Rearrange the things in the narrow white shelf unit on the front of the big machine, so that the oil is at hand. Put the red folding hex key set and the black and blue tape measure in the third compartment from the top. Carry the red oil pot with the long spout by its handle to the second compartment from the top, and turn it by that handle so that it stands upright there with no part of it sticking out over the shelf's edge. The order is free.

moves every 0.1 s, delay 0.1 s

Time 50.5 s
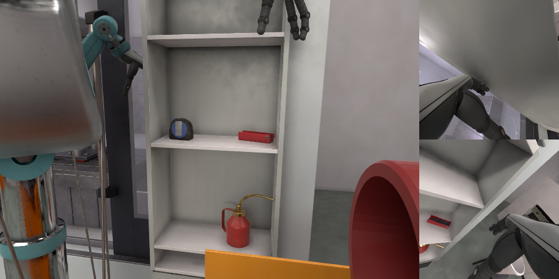C511 R540473413500600500583500555096t515488623i521606624m504606625e518451331 L446509491500600500417500445096t515512623i521394624m504394625e373510483

hold
R500500500500501502500t500506501i500494501m500494500 L500502500
R499501499501504505500t500511501i500489501m500488500 L499506499
R499502499501508511500t500511501i500488501m500488500 L497511499
R497503498502511517500t500512500i500489500m500488500 L496515498
R496504498502515524500t500512500i500489500m500488500 L495518498
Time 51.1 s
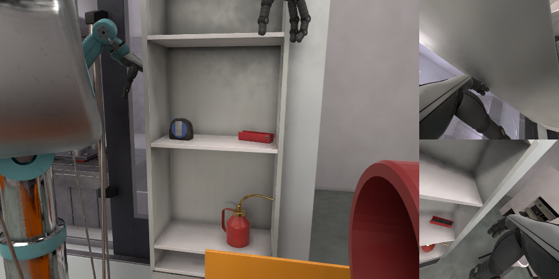C511 R540474413489599502587509549079t515499624i521593626m504594625e518451331 L446513491500600500417500445096t515512623i521394624m504394625e370510482

R494506498502519529500t500505500i500498500m500498500 L493522497500500501500
R493507498503522533500t501518499i500489499m500494499 L490524496499500501500
R492507497503524534500t500503500i500497500m500497500 L489524496499500501500
R491506497502524534500t500512499i500492499m500493499 L488524496499500501500
R490507498501524535500t499495500i500502500m500499500 L487524496499500501500
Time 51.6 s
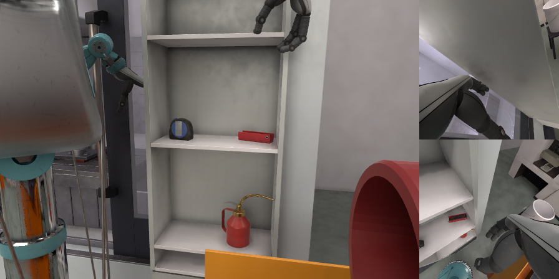C511 R534476412442579520581555518053t516515624i521581625m504584625e519453334 L441524489498600499417498445096t515512623i521394624m504394625e359511476

R490507499500524535500 L487524497499500501500
R490506499500524534500t500493500 L488524497499500502500
R490505500500524534500 L488524496
R490505500499524535500i500501500 L487524496499500501500
R489504501498524535500 L487525496499500501500
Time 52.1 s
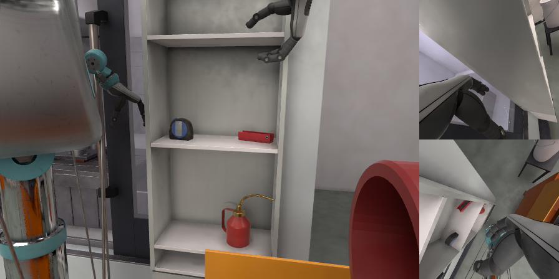C511 R528478413422533553535593493058t515510624i521583625m504583625e517460333 L435537487496600497417495445096t515512623i521394624m504394625e348509470

R489504502497524534500 L487524496499500502500
R489503503497524534500 L487524496
R489502503496524535500 L487523496499500501500
R489500504496523536500 L488522496499500501500
R490499505495522536500 L489520496
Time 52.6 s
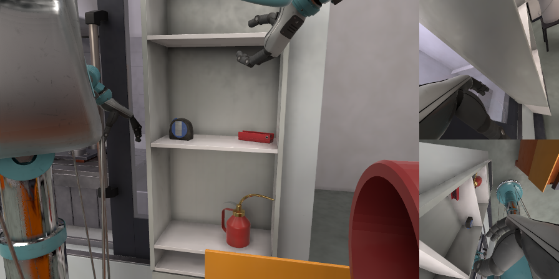C511 R523477416445493583468594487058t515510624i521583625m504583625e513469325 L428549485493600495417492445096t515512623i521394624m504394625e339507464

R490499506495522535500 L490518497500500501500
R490498506494522535500 L491515497
R491497506494522536500 L493513498499500501500
R492496506493521536500 L494510498
R492495507493521536500 L496506499
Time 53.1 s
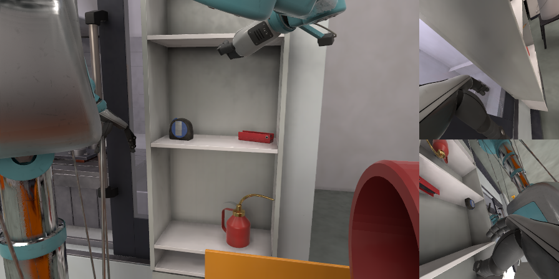C511 R520476420492480598416554504058t515510624i521583625m504583625e506474313 L423558484492600494417490445096t515512623i521394624m504394625e335505461

R492494508493520536500 L498503500
R493493507492520536500
R494493507492520536500
R495493506492520536500
R496493506492519537500
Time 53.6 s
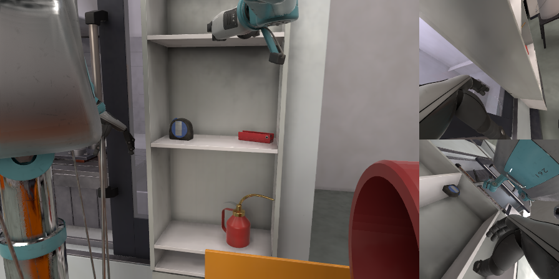C511 R518473424535503593407495536058t515510624i521583625m504583625e502472304 L422559483492599494417490445096t515512623i521394624m504394625e334504460

R497493505493518533500
R498494503494515528500
R498494502494512524500
R498494502495511523500
R499494502494512523500e508469503
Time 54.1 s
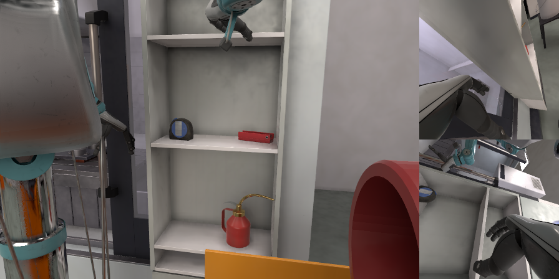C511 R517471425549537579434457562058t515510624i521583625m504583625e504459301 L422559483492599494417490445096t515512623i521394624m504394625e334504460

R499496501493512523500e507473505
R499496500492512524500
R499494499490514529500
R499492499487516534500 L500499500
R499492498485516536500
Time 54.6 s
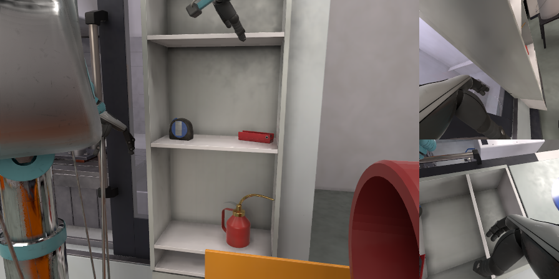C511 R516469425541569560475445580058t515510624i521583625m504583625e508444304 L422559483492599494417490445096t515512623i521394624m504394625e334505460

R499491497484516536500
R499491497483514534500
R498492497484513533500
R498493497486511529500
R499494497488509525500
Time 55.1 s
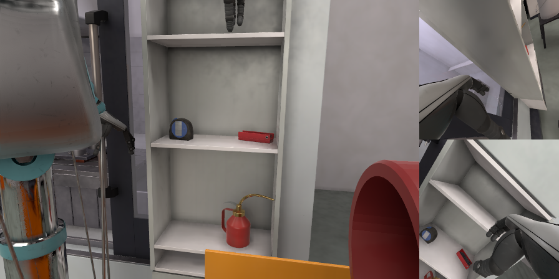C511 R514466422501595530526470592058t515510624i521583625m504583625e510429311 L422559483492599494417490445096t515512623i521394624m504394625e334505460

R499495497490507519500
R499496498493505514500
R500498499496503508500e500493504
hold
R500500500500500500500
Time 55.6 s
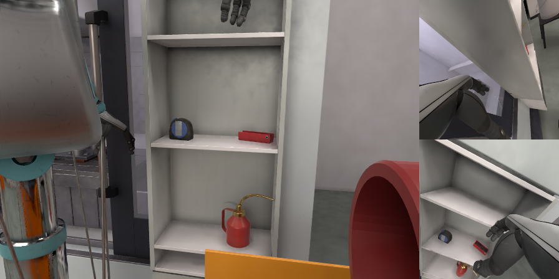C511 R513465420478596519540491591058t515510624i521583625m504583625e511424316 L422559483492599494417490445096t515512623i521394624m504394625e334504460

hold
hold
R500502500e501505500 L500502500
R500506500e504517501 L500506500e501507498
R500512500e505527501 L500511500e501513497
R500517500e505532501 L500517500e501518497
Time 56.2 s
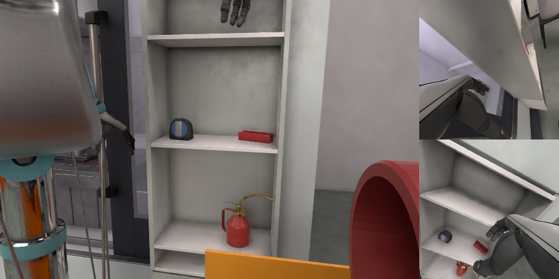C511 R513466420478596519540491591058t515510624i521583625m504583625e512427316 L422560483492599494417490445096t515512623i521394624m504394625e334505460

R500521500e504535501 L500521500e501521497
R500526500e504537501 L500526500e501523497
R500527500e504536501 L500527500e501523497
R500526501e503533502 L500526500e501523497
R500523500e503530502 L500523500e501522498
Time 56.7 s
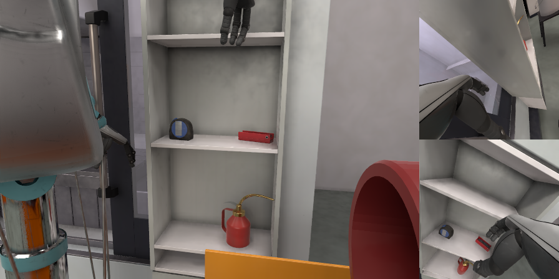C511 R513477420478596519540491591058t515510624i521583625m504583625e514445317 L422572483492599494417490445096t515512623i521394624m504394625e335516458

R500522500e503529502 L500522500e501522499
R500522500e502529501 L500522500e501522499
R500523500e503530502 L500522500e501522498
R501521500e503528502 L500521500e501521499
R500521500e503527502 L500521500e501521499
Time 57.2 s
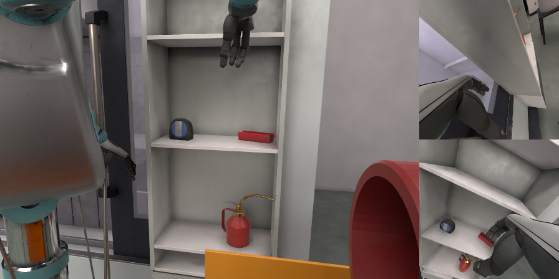C511 R513490420478596519540491591058t515510624i521583625m504583625e515461318 L422584484492599494417490445096t515512623i521394624m504394625e335528457

R500522500e503528502 L500522500e501521499
R500521500e503527502 L500521500e501521499
R500521500e503527502 L500520500e501521499
R500522500e503528502 L500522500e501521498
R500522501e503528503 L500522500e501521499
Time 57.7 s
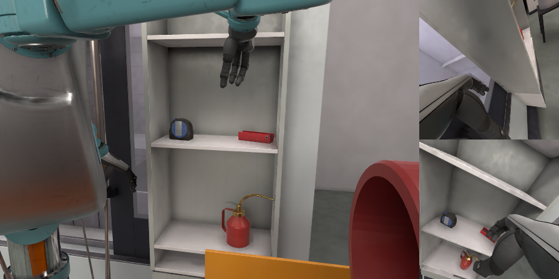C511 R513501420478596519540491591058t515510624i521583625m504583625e517475318 L422595484492599494417490445096t515512623i521394624m504394625e335539457

R500521500e503528503 L500521500e501521499
R500521500e503529503 L500521500e501521499
R500522500e503530503 L499521500e501521498
R500520500e504530504 L499521500e501521498
R499517500e504529504 L500518500e500521499
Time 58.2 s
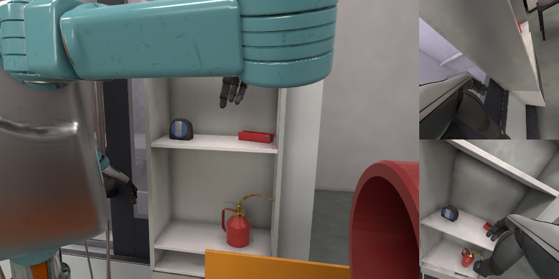C511 R513512421478596519540491591058t515510624i521583625m504583625e518490319 L422606484492599494417490445096t515512623i521394624m504394625e335550456

R500512500e504524504 L501512500e501516499
R500507500e502517504 L501506500e501509498
Re501508502 L500502500
R499501500
hold
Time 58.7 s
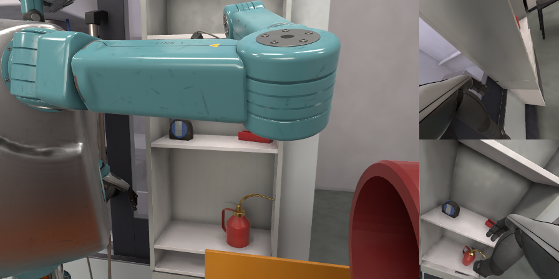C511 R513517420478596519540491591058t515510624i521583625m504583625e520501321 L422611484492599494417490445096t515512623i521394624m504394625e336556455

hold
hold
R496499506500499500500
R491499513
R486499523500499499500
R481498531501498499500
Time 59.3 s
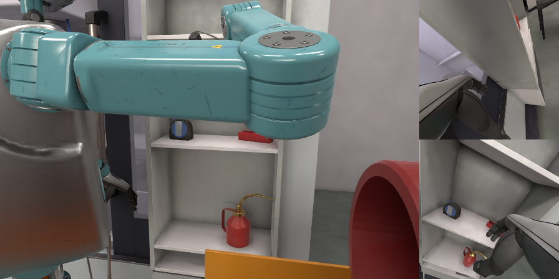C511 R512517423478596519539491592058t515510624i521583625m504583625e521501324 L422611483492599494417490445096t515512623i521394624m504394625e336556455

R475497539501497499500
R471497544501498499500
R468498547501498499500
R467498548501498499500
R468500546501498499500
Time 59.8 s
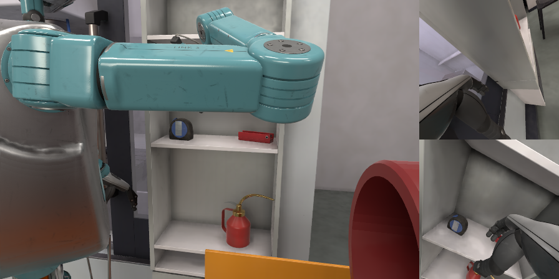C511 R499516443479596519535490593058t515510624i521583625m504583625e525499348 L422611484492599494417490445096t515512623i521394624m504394625e336556455

R470501544e492493548
R474505540501499499500
R478508534500499499500
R484512527498499499500
R490514520
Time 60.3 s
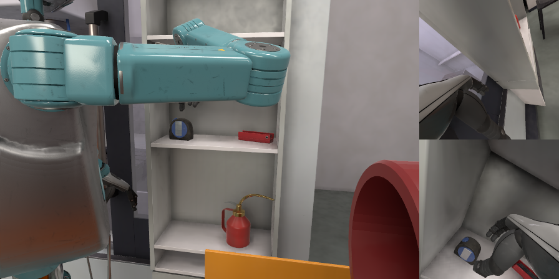C511 R484517465480596518533489594058t515510624i521583625m504583625e521497373 L422611484492599494417490445096t515512623i521394624m504394625e336556455

R495515511499500500500
R497514504
hold
R500503500
hold
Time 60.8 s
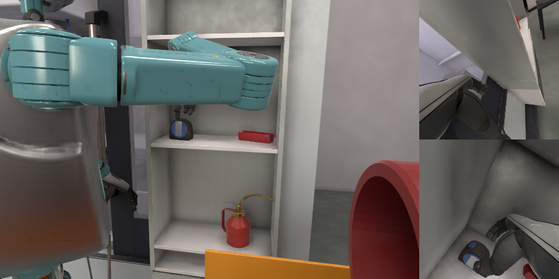C511 R481524471480597516532491594058t515510624i521583625m504583625e518500379 L422611484492599494417490445096t515512623i521394624m504394625e336556455

hold
hold
R500506500
R499513501
R498518501
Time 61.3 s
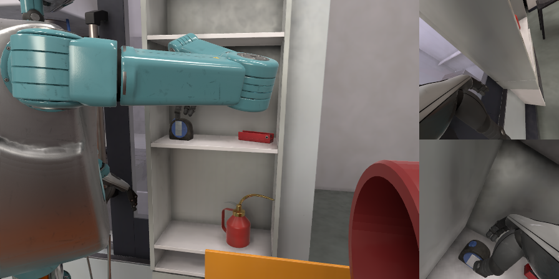C511 R481526471480597516532491594058t515510624i521583625m504583625e519500378 L422611484492599494417490445096t515512623i521394624m504394625e336556455

R498519502
R498517502
R498512501
R499506501
R499503500
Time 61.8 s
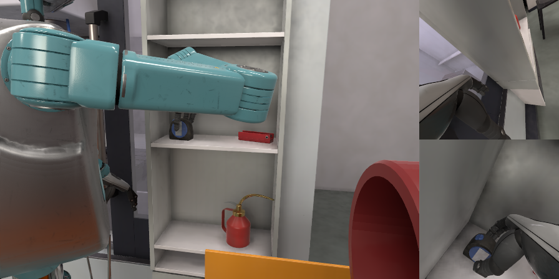C511 R480533472480597516532491594058t515510624i521583625m504583625e518505379 L422611484492599494417490445096t515512623i521394624m504394625e336556455

hold
R500500500
hold
Rt500506500i500495500m500495500
hold
Ri500495500m500495500
Rt500504500i500495500m500496500
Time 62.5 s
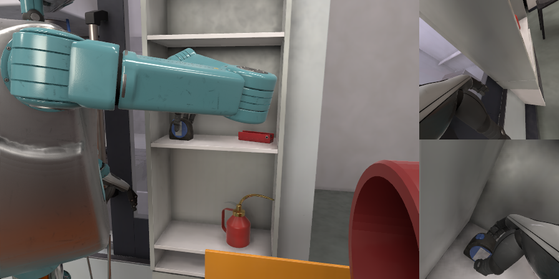C511 R480534472480597516532491594050t515514624i521580625m504579625e518506379 L422611484492599494417490445096t515512623i521394624m504394625e336556455

Rt500504500i500495500m500496500
Rt500504500i500495500m500496500
Rt500504500i500495500m500496500
Rt500503500i500495500m500496500
Rt500504500i500495500m500496500
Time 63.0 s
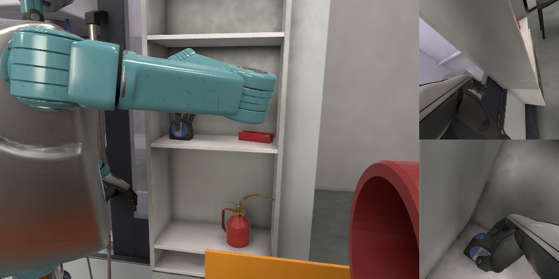C511 R480534472480597516532491594038t515520624i521572625m504573625e518506379 L422611484492599494417490445096t515512623i521394624m504394625e336556455

Rt500504500i500495500m500496500
Rt500504500i500501500m500496500
Rt500501500i500501500m500496500
Ri500498500m500501500
Rt501514497i500488498m500496499
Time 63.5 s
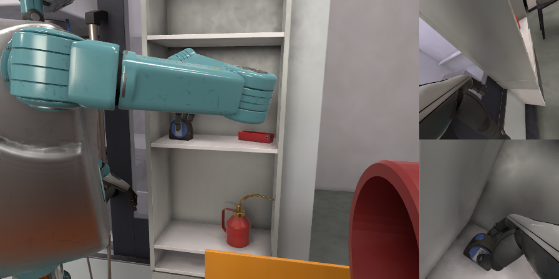C511 R480534472480597516532491594031t516523624i521570626m504568625e518506379 L422611484492599494417490445096t515512623i521394624m504394625e336556455

Rt502528491i499480494m500492497
Rt503536485i499476490m500488495
R500499500t503535486i499476491
R500497500t504535486i499475491m501487496
R500494500
R500490500
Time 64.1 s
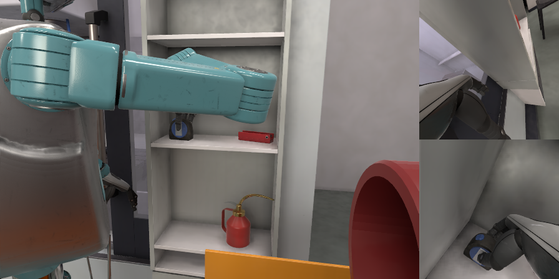C511 R480534472480597516532491594026t515526624i522567625m504567625e518506379 L422611484492599494417490445096t515512623i521394624m504394625e336556455

R500488500
R500487500e501489500
R500489500
hold
hold
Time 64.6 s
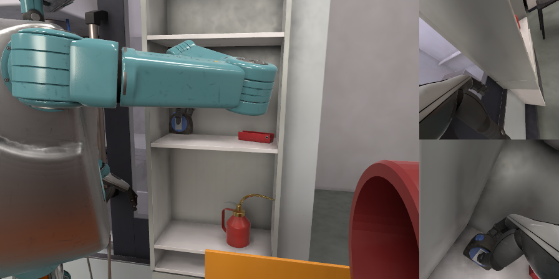C511 R480528472480597516532491594026t515526624i522566626m505567625e518502379 L422611484492599494417490445096t515512623i521394624m504394625e336556455

hold
R500498493
R499498484499499501500
R499497472499498501500
R499496463499497501500
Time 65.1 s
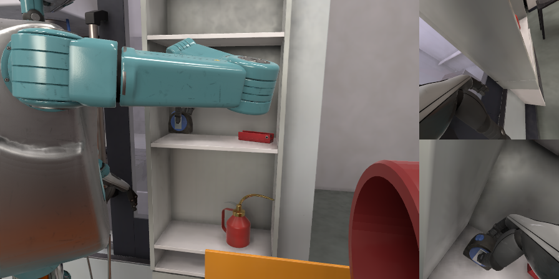C511 R480528469479597516532492594026t515526624i522566626m505567625e519502377 L422611484492599494417490445096t515512623i521394624m504394625e336556455

R499498456499497501500
R499504452498498502500t505536485m500488495
R499514453497498502500
R500525458497498502500
R501538466497499503500
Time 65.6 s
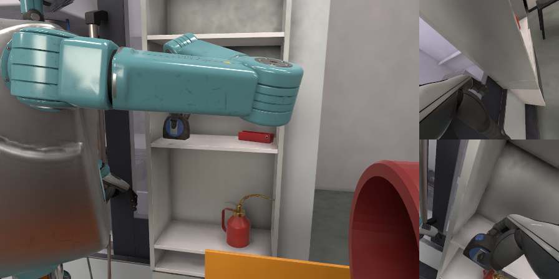C511 R479529447477596513528494596026t515526624i522566626m505567625e524504359 L422611484492599494417490445096t515512623i521394624m504394625e336556455

R502548472497500503500e497524466
R501554481497501502500e495527474
R501556491498502501500e492530483
R502557504499503500500e490533495
R503556514501504499500e489532505
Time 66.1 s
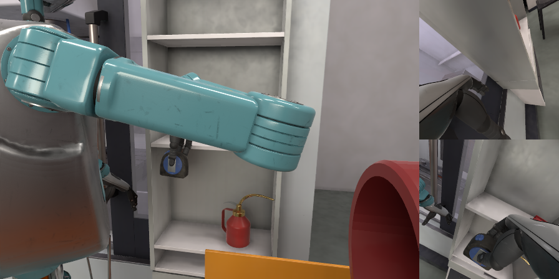C511 R480554434473596509529499596026t515526624i522566626m505567625e522518343 L422611484492599494417490445096t515512623i521394624m504394625e336556455

R503553524502505499500
R504549532502505499500
R504546537502506498500
R503545539502506497500
R503544540502506497500
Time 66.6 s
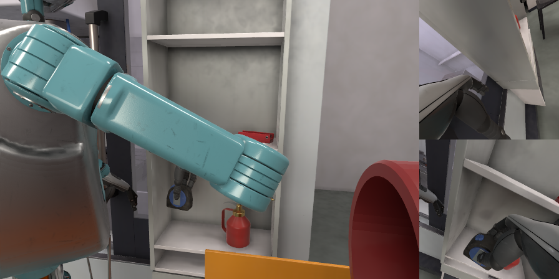C511 R482582447476596513537497593026t516526624i522566626m505567625e515535351 L422611484492599494417490445096t515512623i521394624m504394625e336556455

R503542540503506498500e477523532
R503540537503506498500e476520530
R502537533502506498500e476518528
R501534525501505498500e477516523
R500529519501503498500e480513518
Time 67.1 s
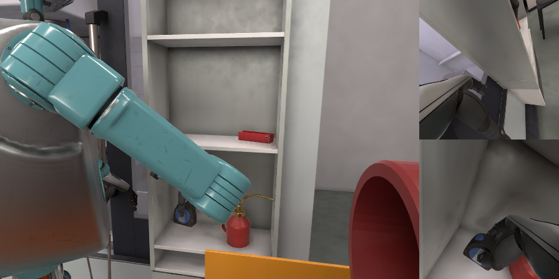C511 R484604466481597518546493589026t516526624i522566626m505567625e503547367 L422611484492599494417490445096t515512623i521394624m504394625e336556455

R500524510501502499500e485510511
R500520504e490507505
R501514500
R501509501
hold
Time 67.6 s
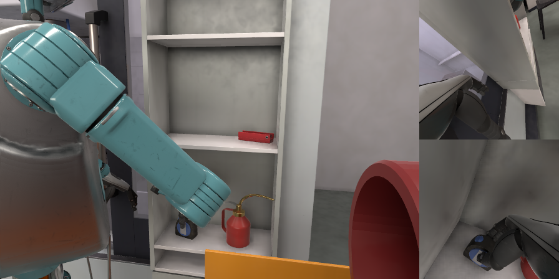C511 R484617471483597519548492587026t516526624i522566626m505567625e496551372 L422611484492599494417490445096t515512623i521394624m504394625e336556455

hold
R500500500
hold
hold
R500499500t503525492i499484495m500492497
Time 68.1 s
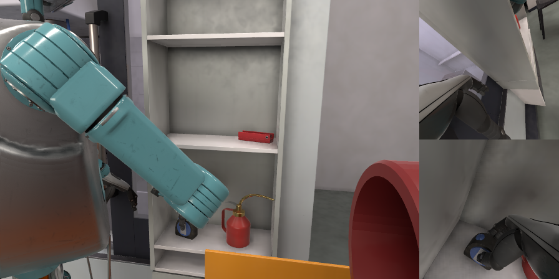C511 R484618471483597519548492587026t516526624i522566626m505567625e496552372 L422611484492599494417490445096t515512623i521394624m504394625e336556455

Rt501506499i500496499m500498499
R501498500t500499500i500501500m500501500
Rt500499500i500501500m500501500
R500498500t500499500i500502500m500502500
R500497500t500499500i500502500m500502500
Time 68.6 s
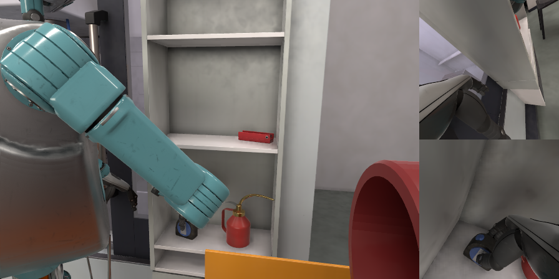C511 R484617471483597519548491587031t516523625i522568626m505569625e496552372 L422611484492599494417490445096t515512623i521394624m504394625e336556455

R501493499t500494500i500506500m500506500
R502488498t499490500i500510500m500511500
R502483497t499488500i499512500m500513500
R502481497m500508500
R502482497t500496500
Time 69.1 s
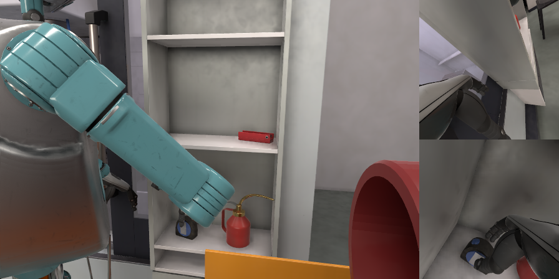C511 R485611470483597519549491587054t515512625i521581626m505582625e498550371 L422611484492599494417490445096t515512623i521394624m504394625e336556455

R502486498
R501492499
R501497500
hold
R500500500
